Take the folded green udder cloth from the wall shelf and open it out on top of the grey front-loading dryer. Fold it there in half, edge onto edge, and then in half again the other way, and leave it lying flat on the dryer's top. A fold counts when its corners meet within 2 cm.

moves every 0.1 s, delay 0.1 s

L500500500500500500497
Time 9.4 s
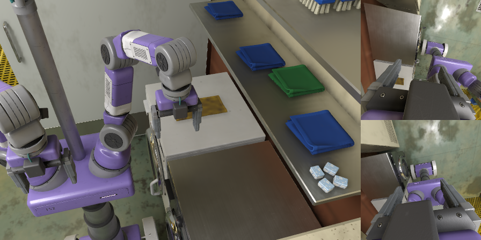C544 R423650351500600500403500474094e377627398 L496650392500600500403500475094e454623446

L506501506501500498500
L514503516502499495492
L524505526503499491500
L531506535504498488495
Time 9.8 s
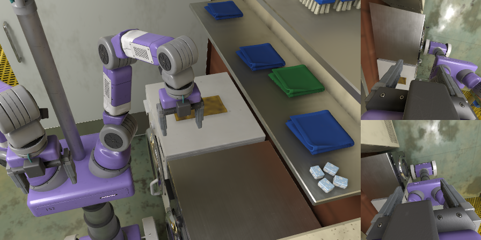C544 R423650351500600500403500474094e377627398 L500651397505600502404506474086e452622447

L535507539504498487500
L536507540504498487495
L537507540505498487500
L537507540505498487495e486500503
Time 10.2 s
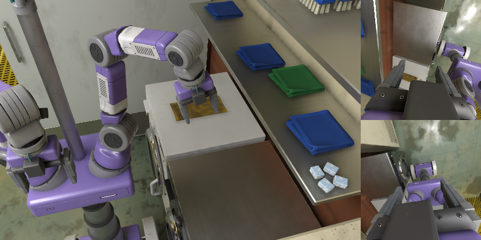C544 R423650351500600500403500474094e377627398 L515654414524597508407525472076e445622451

L536506540505498486500
L536506540505498486495
L536506539505498486500
L537506539505498486495
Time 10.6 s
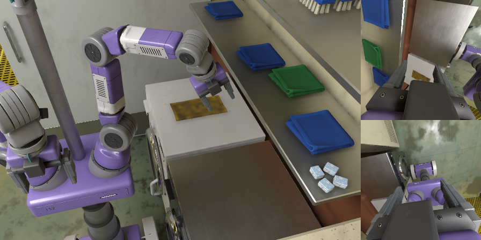C544 R423650351500600500403500474094e377627398 L531657431542589516415545472066e440622452

L537506539505498486500
L536505540505498487496
L536505540504498487500
L536506539504498486495e506500495
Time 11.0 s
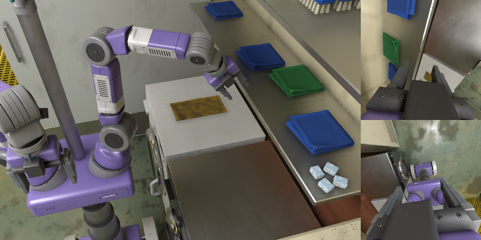C544 R423650351500600500403500474094e377627398 L546660449558578524426562474057e440622453

L536506539505498486500e508499493
L536505539505498486495
L536504539504498486500
L534505539504498487500
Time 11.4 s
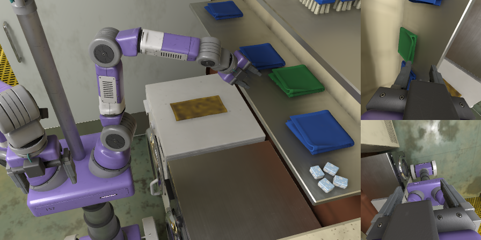C544 R423650351500600500403500474094e377627398 L562662466571563530441577477047e444622451

L529504532504499489500
L521503522503499492500
L512501512501499495500
L504500504500500497497
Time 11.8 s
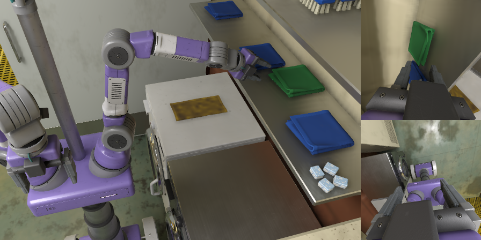C544 R423650351500600500403500474094e377627398 L572664478579551534453586480047e452623450

L500500501500500499497
L500500500500500500497
L501499500500500500497
hold
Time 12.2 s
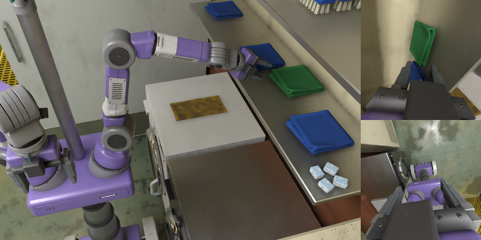C544 R423650351500600500403500474094e377627398 L573664479579550534454586480044e453623449

hold
L501502499
L509508497500502500500
L518515496500505500500
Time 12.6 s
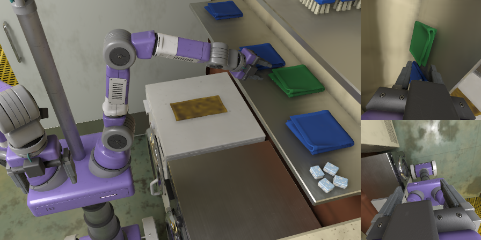C544 R423650351500600500403500474094e377627398 L573664479580550534454586480044e453623449

L525520495500508500500
L527522494500509500500
L524518495500507500500
L519512497500505499500
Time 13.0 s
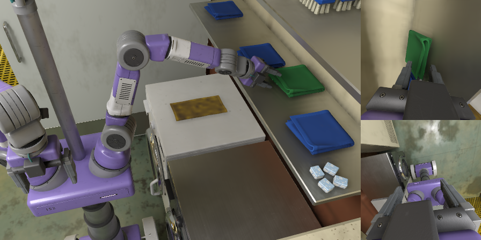C544 R423650351500600500403500474094e377627398 L584673477583551525452586485044e462625451

L516506499
L514502502500501500500
L514500503
L513499503
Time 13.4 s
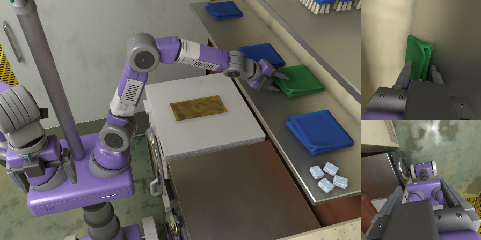C544 R423650351500600500403500474094e377627398 L591675477584550522452587487044e470627452

L510495503
L507492502
L509492503
L512496504
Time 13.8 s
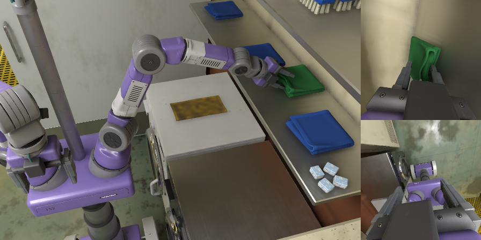C544 R423650351500600500403500474094e377627398 L595673478584550522452587487044e474628451

L513499503
L512500503
L507500502
hold
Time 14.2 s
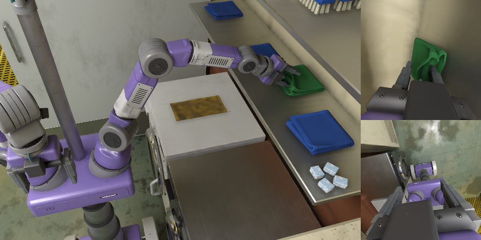C544 R423650351500600500403500474094e377627398 L601672479584550522452586487044e479631450

hold
L500500500500500500460
L500500500500500500460
L500500500500500500460
hold
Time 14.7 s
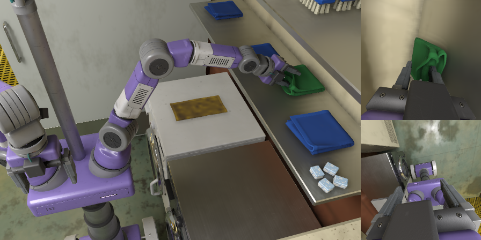C544 R423650351500600500403500474094e377627398 L601672479584550522452587487044e479631450

L500500500500500500463
hold
hold
hold
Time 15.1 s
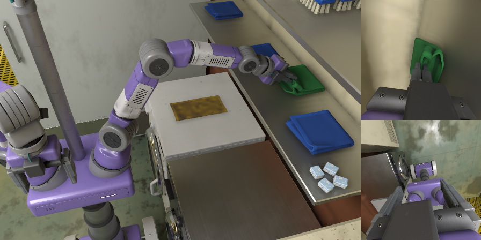C544 R423650351500600500403500474094e377627398 L601672479584550522452586487006e479631450

hold
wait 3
L493489498500498500500
L485477496500496500500
L477468495500494500500
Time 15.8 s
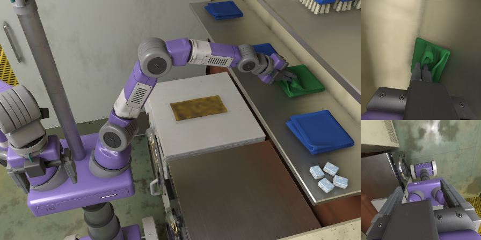C544 R424650351500600500403500474094e377627398 L599669478583550524452587486006e478630450

L473466493500492501500
L470471488498490503500
L467478482496487504500
L464489475495485506500
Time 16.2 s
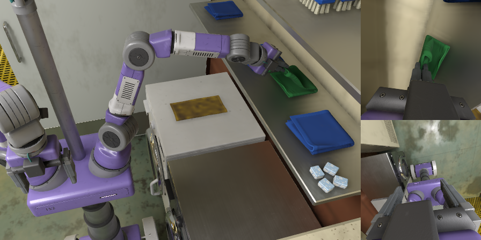C544 R423650351500600500403500474094e377627398 L587656474578553533452585478006e467626453

L462499470494485507500
L462507467492485508500
L463511466492484509500
L464512465492484510500
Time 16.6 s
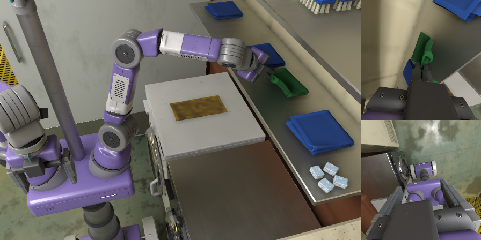C544 R423650351500600500403500474094e377627398 L570655461564563544451577459006e460624453

L465513464491485510500
L464513464491485509500
L463512464492485509500
L464512464491485509500
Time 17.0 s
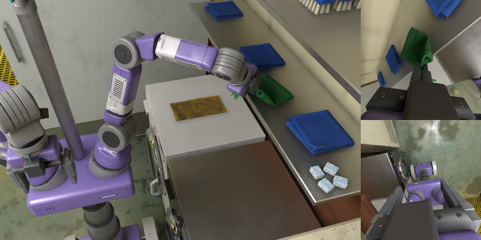C544 R423650351500600500403500474094e377627398 L555660446545575548454566440006e461624451

L467513464490485509500
L473514464490485508500
L480515465490485507500
L487515466489485506500
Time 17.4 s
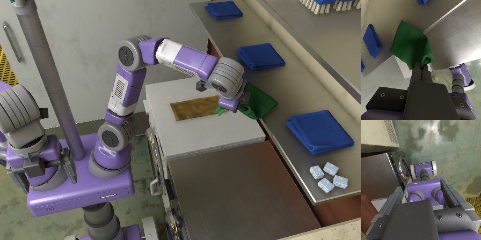C544 R423650351500600500403500474094e377627398 L542665431526585545463552423006e465625449

L492515468488485505500
L497516469488485503500
L500516470488486502500
L502515470487486502500
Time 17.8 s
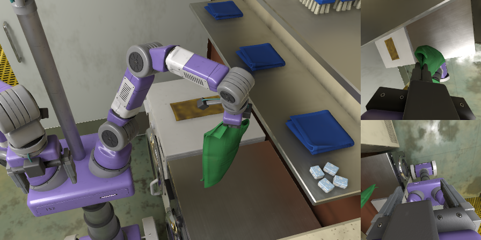C544 R423650351500600500403500474094e377627398 L539671417512593534479536409006e473628444

L504515470487485501500
L505515470488485501500
L505514471488486501500
L505514471488486501500
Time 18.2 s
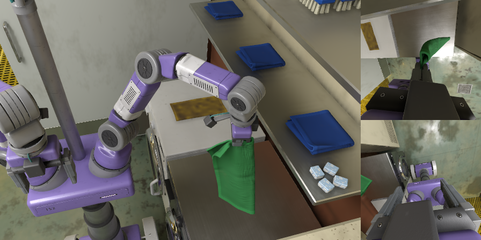C544 R423650351500600500403500474094e377627398 L541678404504598519500519402006e479631440

L505514471488486501500
L504512475489487501500
L503509480491490501500
L502505489495494501500
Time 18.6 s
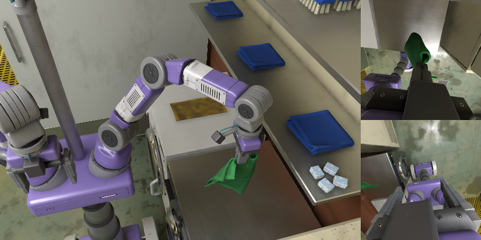C544 R423650351500600500403500474094e377627398 L543683392500600503519503402006e484633437

L501502496498498500500
L500500500
hold
hold
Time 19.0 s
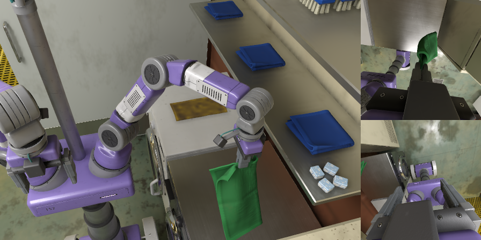C544 R423650351500600500403500474094e377627398 L543684391500600500522500402006e484634437

hold
hold
hold
hold
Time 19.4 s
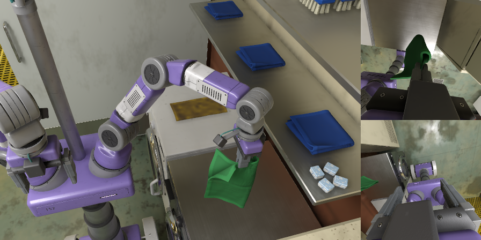C544 R423650351500600500403500474094e377627398 L543684391500600500522500402006e484634437

hold
hold
R500501500 L500501500
R500504500e500505500 L500504500e502505502
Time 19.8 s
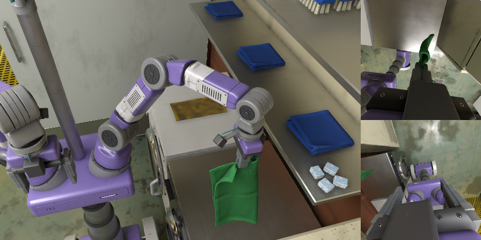C544 R423650351500600500403500474094e377627398 L543684391500600500522500402006e484634437

R500509500e501511500 L500509500e502511502
R500515500e501517500 L500515500e500517500
R500520500e499520500 L500520499e500520500
R500525500e497520501 L500524500e500521501
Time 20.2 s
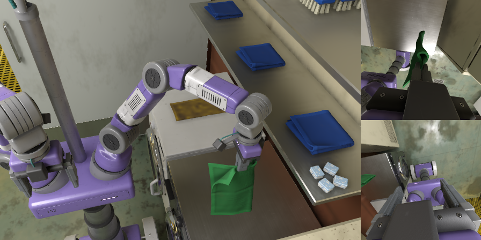C544 R423655351500600500403500474094e377631398 L543690391500600500522500402006e485638437

R500526500e497519502 L500525501e499520501
R500522500e499520501 L500522500e499520500
R500520500e500521500 L500520499e500520500
R500520500e500520500 L500520500e500520500
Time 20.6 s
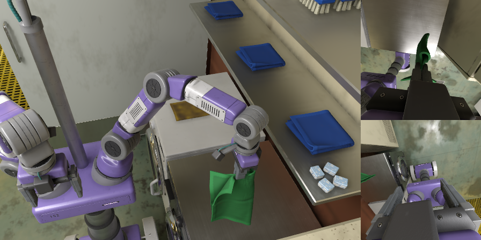C544 R423666351500600500403500474094e376640399 L543700391500600500522500402006e485647437

R500521500e500520500 L500521500e500520500
R500521500e499520500 L500521500e500520500
R500519500e500520500 L500520500e500520500
R500519500e500520500 L500520500e500520500
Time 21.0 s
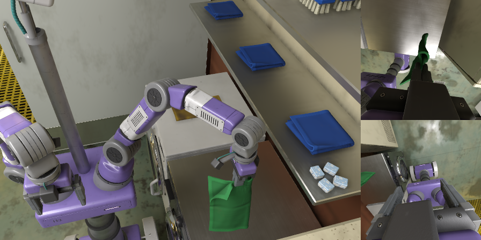C544 R423675351500600500403500474094e376649399 L543709391500600500522500402006e485656437

R500519501e501520500 L500518500e500520500
R500519500e500521500 L500518500e500520500
R500521500e500520500 L500520500e500520500
R500521500e500520500 L500520500e500520500
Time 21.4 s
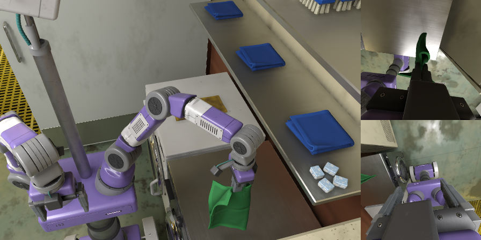C544 R423684351500600500403500474094e376657399 L543718391500600500522500402006e485665437

R500519500e500520500 L500520500e500520500
R500519500e501520500 L500519500e500520500
R500520500e500520500 L500520500e500520500
R500518500e501521499 L500518500e500520500
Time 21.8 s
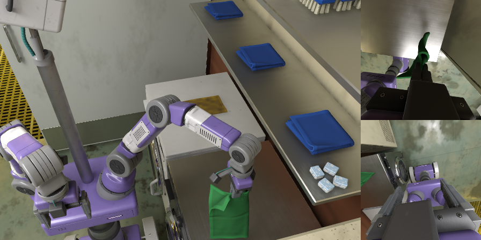C544 R423693351500600500403500474094e376666399 L543727391500600500522500402006e485673437

R500514500e503522498 L500514500e500521499
R500508500e503515498 L500508500e500514499
hold
hold
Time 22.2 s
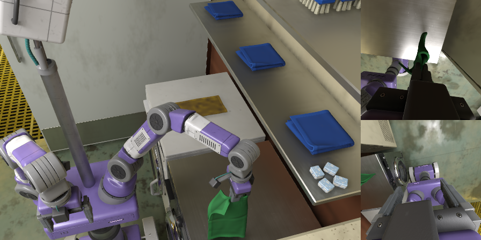C544 R423697351500600500403500474094e377675398 L543732391500600500522500402006e485682437

hold
R500501500
hold
L500500500
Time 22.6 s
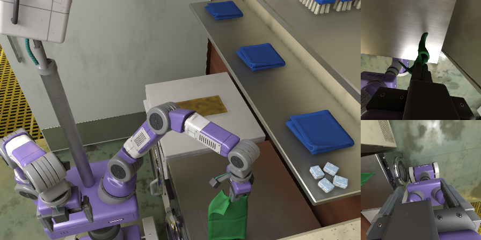C544 R423698351500600500403500474094e377675398 L543732391500600500522500402006e485681437

hold
L498505507497499500500
L495511517494499499500
L493516528492499498500
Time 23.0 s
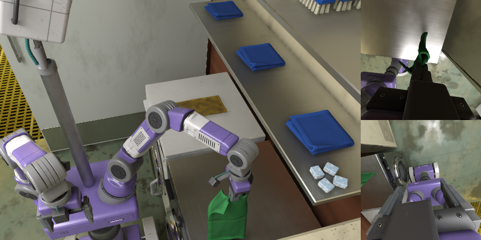C544 R423698351500600500403500474094e377675398 L542734393500600498522498402006e483681438

L491520535490500498500
L491524537489500498500
L491526536489500497500
L492528534490500498500
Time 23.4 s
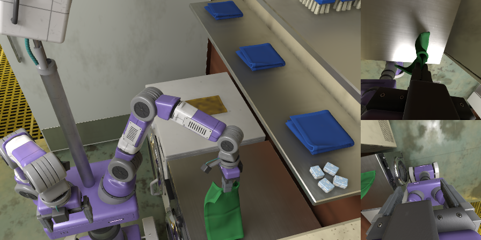C544 R423698351500600500403500474094e377675398 L538743408503598483522483404006e470674447

L492530533491500498500
L493532532492500498500
L492533531492500498500
L492533530492500499500
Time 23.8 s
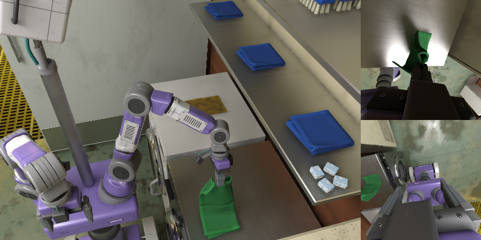C544 R423698351500600500403500474094e377675398 L535756422507595470521469407006e463672451

L493533530492500499500
L493533531493500498500
L493533531493500498500
L493532531493500498500
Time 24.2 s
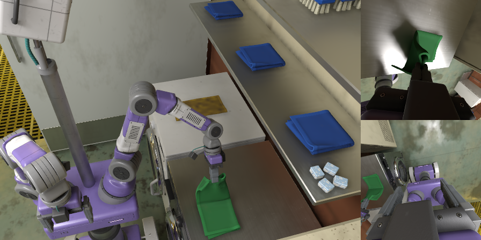C544 R423698351500600500403500474094e377675398 L532771436509591460521459411006e465673453

L493531532493500498500
L493528531494500499500
L493524528496501499500
L494522527497501499500
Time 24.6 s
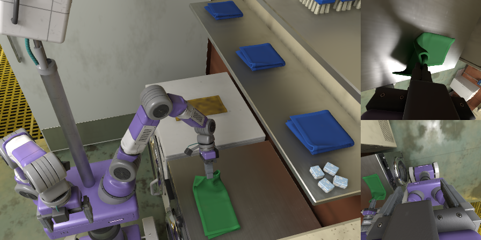C544 R423698351500600500403500474094e377675398 L528784449511587451520450416006e476677452

L494521528497501499500
L494521529497500499500
L493521529497500499500e526521511
L493521528497500499500e525523515
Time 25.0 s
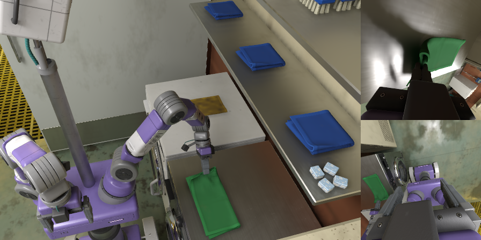C544 R423698351500600500403500474094e377675398 L526793462512584448519446418006e489685453

L493520528497500499500
L494518525497500499500
L496514520
L497508512499500500500
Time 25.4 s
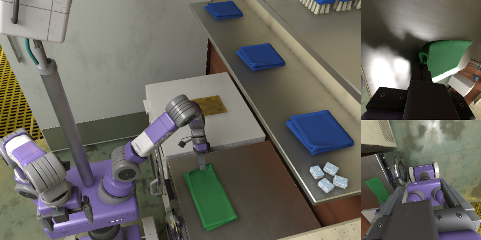C544 R423698351500600500403500474094e377674398 L523802473513582444518443420006e499695460

hold
hold
L500500500
L500500500500500500524
hold
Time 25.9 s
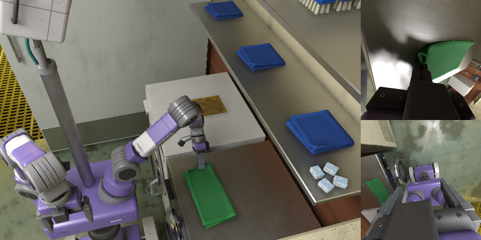C544 R423698351500600500403500474094e377674398 L522803475513582444518443420006e500698462

hold
hold
hold
hold
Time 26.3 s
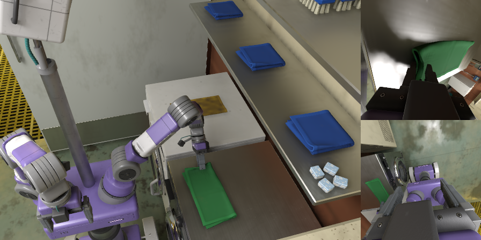C544 R423698351500600500403500474094e377674398 L522803475513582444518443420030e500697462

hold
L499491504
L498479509500501500500
L495473510502505499500
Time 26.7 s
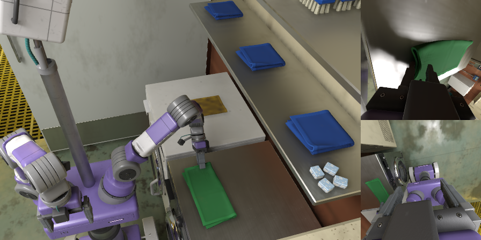C544 R423698351500600500403500474094e377674398 L522800476513582444518443420030e500697462

L492474506504510498503
L492481500505514497500
L492490495506517496500
L492495493506517496500
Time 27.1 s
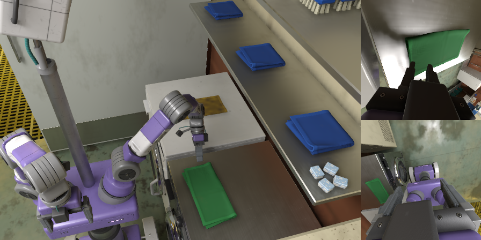C544 R423698351500600500403500474094e377674398 L519791478507585448502448415030e493690460

L492496493506517496500
L492496493507517496500
L492496493507517496503
L492496493506517496500
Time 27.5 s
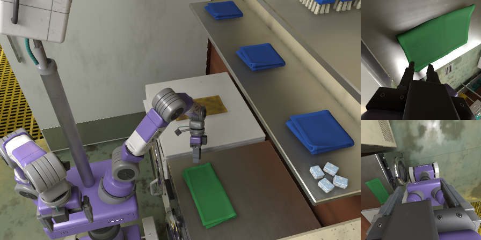C544 R423698351500600500403500474094e377674398 L515789475500590456477457413036e487684456

L493496493506517496500
L493496493507517496500
L493495493507517496500
L493495493506517496500
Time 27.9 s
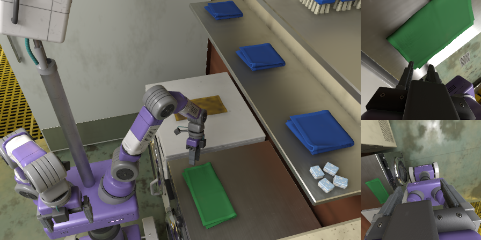C544 R423698351500600500403500474094e377674398 L512787472495594466452468418036e479679454

L493495494506517496503
L493496494507517497500
L493496493507517497504
L494495493507516496500
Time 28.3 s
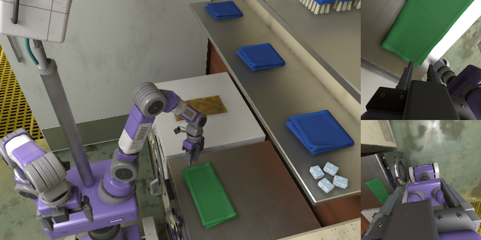C544 R423698351500600500403500474094e377674398 L509785469493597477431479431039e471675453

L494495494506516496500
L494495494506517496500
L494495494506517496503
L494495493507517496500
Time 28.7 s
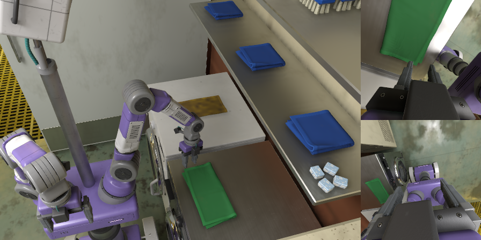C544 R423698351500600500403500474094e377674398 L506783466495599489413491452043e459672453

L494496493507517496500
L495496494506515497500
L496496496504512497500
L497498497502507498500
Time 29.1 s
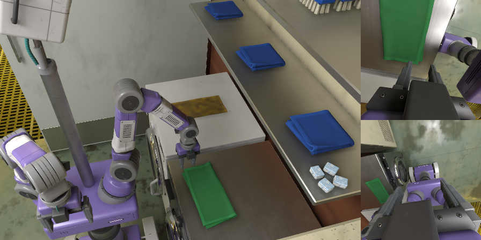C544 R423698351500600500403500474094e377674398 L504781463499600499404498471043e453670453

hold
L500500500
hold
L500501500
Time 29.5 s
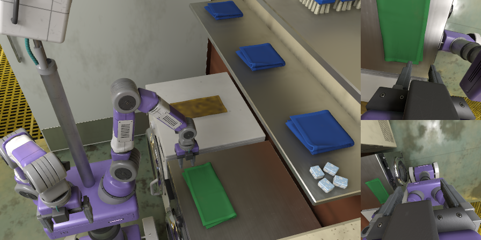C544 R423698351500600500403500474094e377674398 L504781463500600500403500474043e450670453

L501509499501499500500
L503520498501497500500
L506531497500495499500
L508537497500493499500
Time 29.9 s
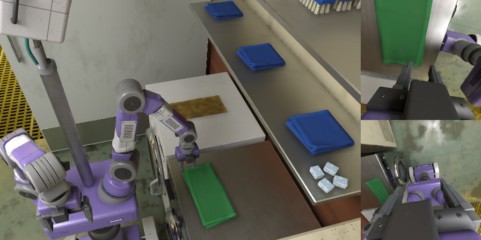C544 R423698351500600500403500474094e377674398 L505787462500600500404500472043e455671453

L506535497500493499500
L504529497500495499500
L503521499
L501515500500499500500
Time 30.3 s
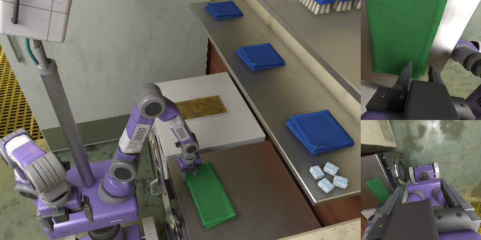C544 R423698351500600500403500474094e377674398 L507801461501600500407501463043e471675452

L501511500
L501510500500500500492
L502507500
L504503501500500499483
